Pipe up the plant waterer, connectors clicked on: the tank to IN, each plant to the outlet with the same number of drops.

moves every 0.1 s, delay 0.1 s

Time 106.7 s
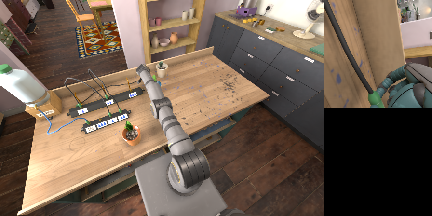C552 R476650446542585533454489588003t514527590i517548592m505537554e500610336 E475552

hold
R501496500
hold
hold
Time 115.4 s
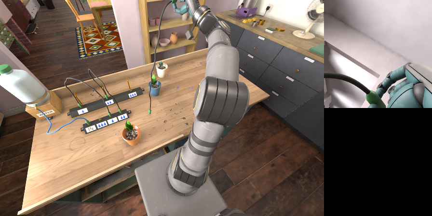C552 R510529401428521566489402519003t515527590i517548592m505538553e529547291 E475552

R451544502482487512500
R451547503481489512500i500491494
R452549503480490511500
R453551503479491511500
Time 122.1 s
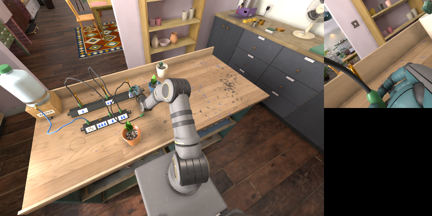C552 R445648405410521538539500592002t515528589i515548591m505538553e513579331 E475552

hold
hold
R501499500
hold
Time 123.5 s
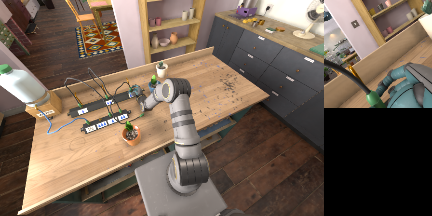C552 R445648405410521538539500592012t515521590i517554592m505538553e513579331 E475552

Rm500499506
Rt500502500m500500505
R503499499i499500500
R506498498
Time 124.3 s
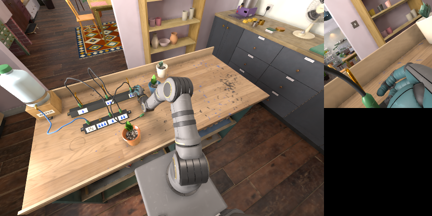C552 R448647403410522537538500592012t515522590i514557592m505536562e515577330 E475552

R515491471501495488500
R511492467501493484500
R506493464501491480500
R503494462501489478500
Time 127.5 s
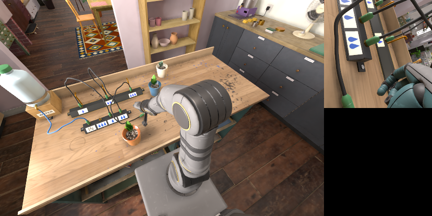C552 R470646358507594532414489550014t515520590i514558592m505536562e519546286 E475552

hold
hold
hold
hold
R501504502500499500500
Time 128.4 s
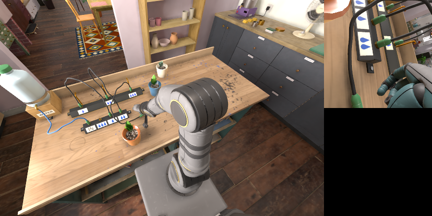C552 R470649357510594534411493546014t515520590i514558592m505536562e518546288 E475552

R501523504
R501517502
R500511501
R500506500
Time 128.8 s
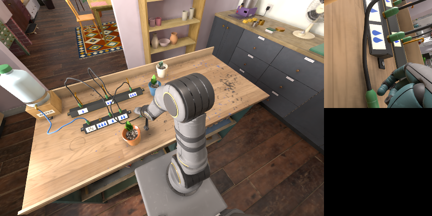C552 R470656358510593535411492545014t515520590i514558592m505536562e514549295 E475552

hold
hold
hold
Rt500502500i500497500
Rt500505500i500495500
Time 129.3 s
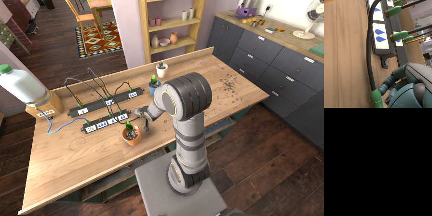C552 R470658358510593535411492545014t514520590i514558592m505536562e514549296 E475552

Ri500495500
Ri501495500
Rt500502500i501495500
Rt500502500i501495500
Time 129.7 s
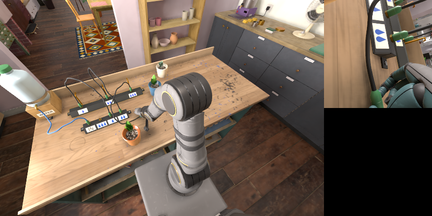C552 R470658358510593535411492545007t515525590i515552592m505536562e514549296 E475552

Rt500501499i500496498
Rt501510495i502489493m500500498
Rt503518490i504483488m500500497
Rt503520489i504483488
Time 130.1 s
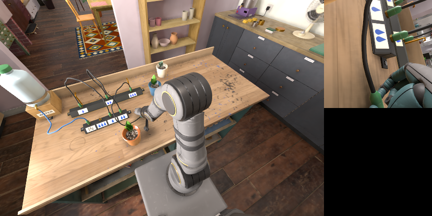C552 R470658358510593535411492545004t514526590i516548590m505536561e514549296 E475552

Rt503521489i504483489m500500497
R501497501i504482489
R501494501t503520489i504482488m500500497
R501488501
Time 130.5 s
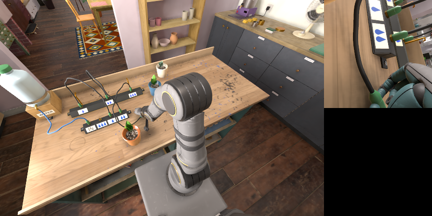C552 R470657358510593535411492545002t514528589i515548591m505537558e514549296 E475552

R500483500
R500479500m500500498
R500478500
R500481501
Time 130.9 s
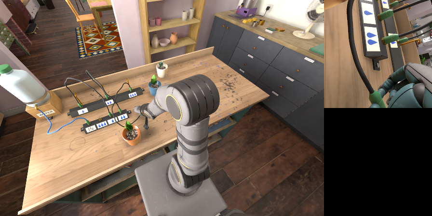C552 R470652358510593535411492545001t514528589i516548591m505537555e516548293 E475552

R500486501m500501498
R500492501
hold
hold
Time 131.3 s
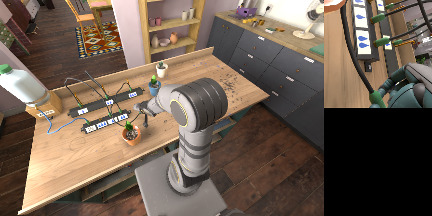C552 R470648358510593535411492545002t514528589i516548591m505538553e518546288 E475552

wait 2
R501499501500501500500
R501498503500503501500
R502496505500506503500
R503494508500510505500
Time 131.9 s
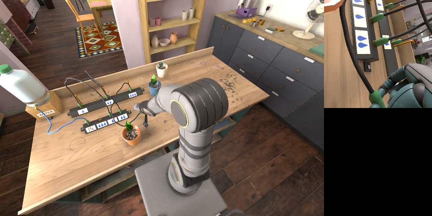C552 R470648358510593535411492546002t514528589i516548591m505538553e518546288 E475552

R505492510500515508500
R506491512500519510500
R506490514500521511500
R507489515500522511500
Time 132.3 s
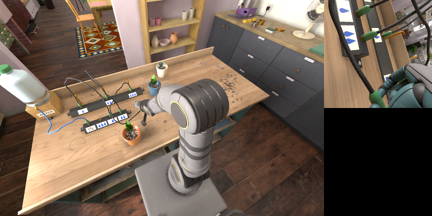C552 R471646360509594534418487555002t514528589i516548591m505538553e518546287 E475552

R507488516501523511500
R506487515501523512500
R506487513501523513500
R505485511501522514500
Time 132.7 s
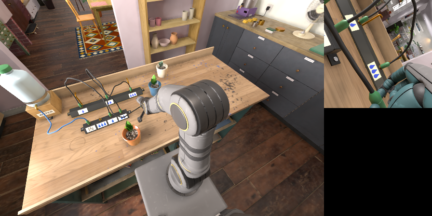C552 R473642365504594533438477575002t514528589i516548591m505538553e517546286 E475552

R503484507502521514500
R502482505503521515500
R500481503504520515500
R499480501504520516500
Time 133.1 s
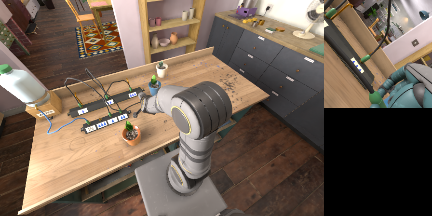C552 R473637368498594534462468587002t514528589i516548591m505538553e518546284 E475552

R497479499504519517500
R495479497503519517500
R489477492503517518500
R484475486502515519500t505520488
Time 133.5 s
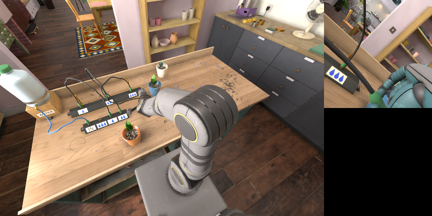C552 R472630368489591539488459591002t514528589i516548591m505538553e519545281 E475552

R476472478502513521500
R470471472501511523500
R465470468501510524500
R463470466500509524500
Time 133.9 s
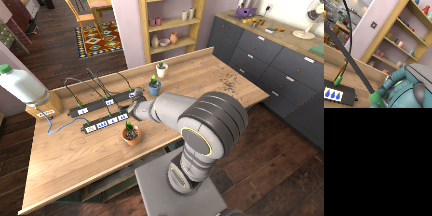C552 R465622362475586544511457590002t515528589i516548591m505538553e522545276 E475552

R461471465499508524500
R459473465498507524500
R458476464497507524500
R456479464497506525500
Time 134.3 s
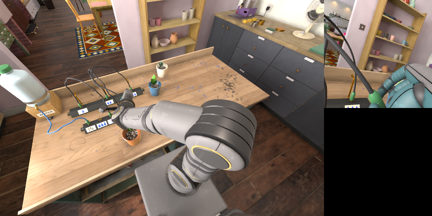C552 R453612351458578547530464588002t515528589i516548591m505538553e524545272 E475552

R456484465496507524500
R455490468497507524500
R456501474498509523500
R456513482499511522500
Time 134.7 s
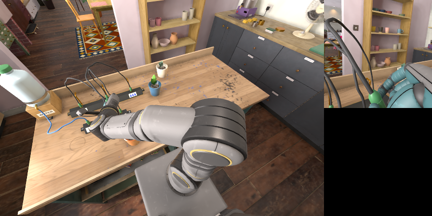C552 R438606340442566548545477586002t515528589i516548591m505538553e520545274 E475552

R459529492501513520500
R461542501503515518500
R466551509505515517500
R470556515506515516500
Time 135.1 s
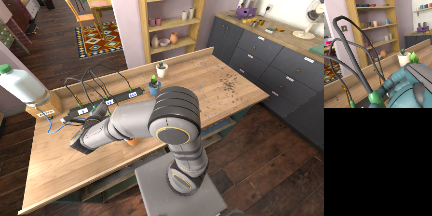C552 R424612336436552556560489579002t515528589i516548591m505538553e504549284 E475552

R475556519507514515500
R479554522507513513500
R483547521506511511500
R487540519506509510500
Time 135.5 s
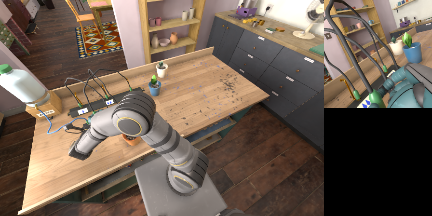C552 R416627340438539568573495569002t515528589i516548591m505538553e483563294 E475552

R492529514504507507500
R495519510503505505500
R497510506
hold
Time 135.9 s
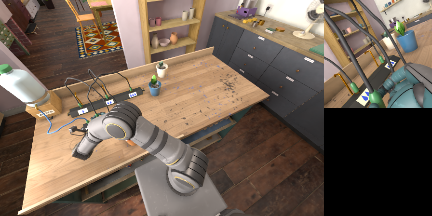C552 R412640346443528577580499560002t515528589i516548591m505538553e474575296 E475552

hold
hold
hold
R501502500
R501504501
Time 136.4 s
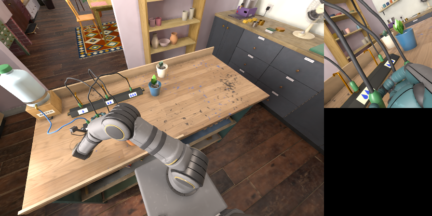C552 R411641347443527578581499559002t515528589i516548591m505538553e473576297 E475552

R501508501
R501510501
R501511501
R500511501
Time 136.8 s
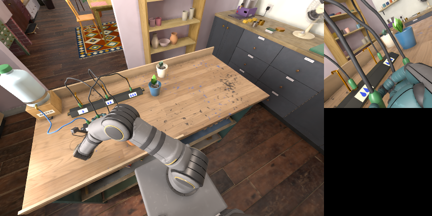C552 R411644347443527578581499559002t515528589i516548591m505538553e472578297 E475552

R500510501
R499509501
R500510500
R500510500
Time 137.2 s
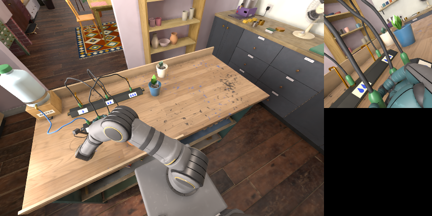C552 R411647347443527578581499559002t515528589i516548591m505538553e470580297 E475552

R500509500
R500508500
hold
hold
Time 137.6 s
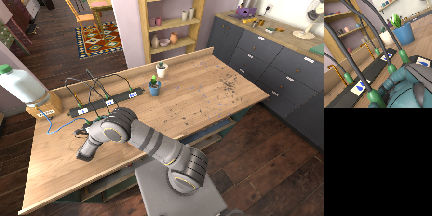C552 R411648347443526578581499559002t516528589i516548591m505538553e469582298 E475552

hold
R499507500
R499509499
hold
Rt501519489i504481486
R500503499
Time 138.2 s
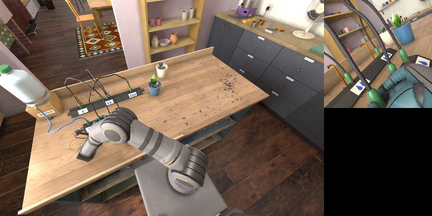C552 R410649347443526578581499559002t517529589i516548591m505538553e469582298 E475552

R500498499
R500497500
hold
hold
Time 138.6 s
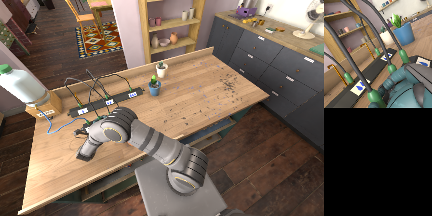C552 R411648347443527578581499559002t516529589i516548591m505538553e470581297 E475552

hold
R500500499t502515492i503485490
Rt501505498i501494498
Rt500499500i500500501
Rt500499500i500501500
Rt500498500i500501499
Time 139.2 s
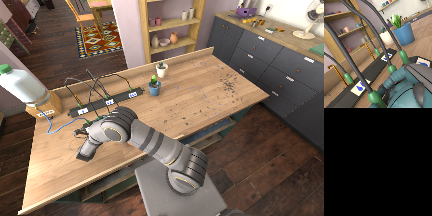C552 R411648347443527578581499559003t515528589i516549592m505538553e470581297 E475552

Rt500498500i500501499
Rt500494501i499506499m500500501
Rt500496500i499507499m500499505
Rt500498500m500500505
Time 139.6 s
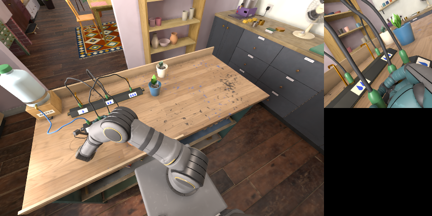C552 R411648347443527578581499559008t515524590i515553592m505538553e470581297 E475552

Ri500502500m500500505
Rt500500501i500500501m500500505
R503498499
R505497496
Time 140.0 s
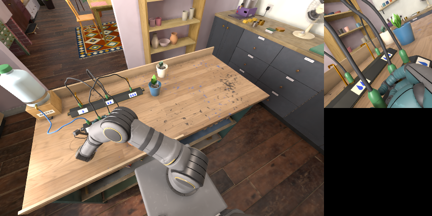C552 R411648347443527578581499559013t515522590i515558591m505537559e470581297 E475552

R509494490
R513491484501499500500
R517485477503498500500
R520480471505497499500
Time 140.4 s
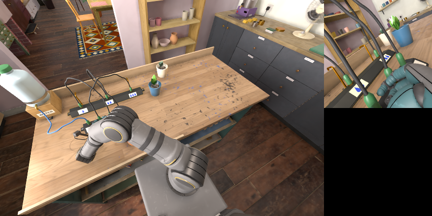C552 R413647344443527578580499559013t515522591i515557592m505537562e471579296 E475552

R521474467507496499500
R521470464509495498500
R520467463511493498500
R520466464511493497500
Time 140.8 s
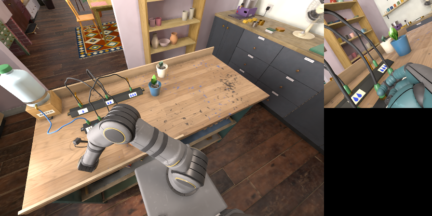C552 R419639334440522577578494563013t515522591i515557592m505537562e474571292 E475552

R518468467511493498500
R516472471510494498500
R512479478508496499500
R509486485505497499500
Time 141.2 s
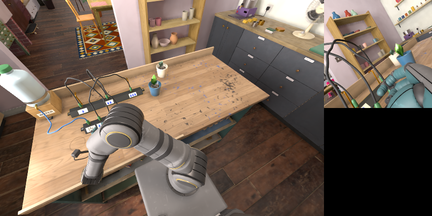C552 R425629323434515574572485568013t515522591i515557592m505537562e479565287 E475552

R505492493
hold
R501498500
hold
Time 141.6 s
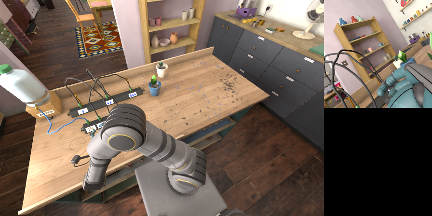C552 R427625319432513573570481569013t515522591i515557592m505537562e480562285 E475552

hold
hold
hold
hold
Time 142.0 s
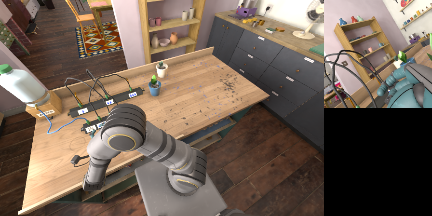C552 R427625319432513573570481569013t515522591i515557592m505537562e480562285 E475552

hold
hold
hold
hold
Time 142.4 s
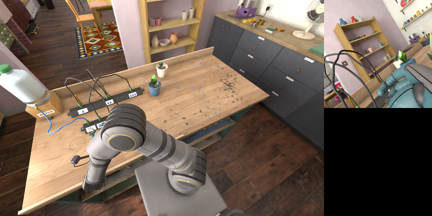C552 R427625319432512573570481569013t515522591i515557592m505537562e480562285 E475552

done
